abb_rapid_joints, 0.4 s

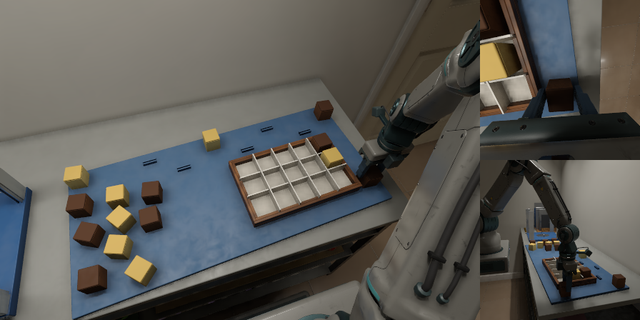R joints 44 40 -1 108 2 33 -43, 411 -344 55, 0 0 -100, -6 -100 0, 50. Torso joints 536. Base. Camera 130 134 696, 54 -18 -82, -31 -95 1
MoveAbsJ [43.5,39.9,-1.3,107.7,1.7,32.5,-42.7], vmax, fine, tool0;
g_MoveTo 50.0;
Set_torso [536.4];
Set_base [0.0,0.0,0.0];

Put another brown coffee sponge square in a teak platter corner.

g_MoveTo 47.0;
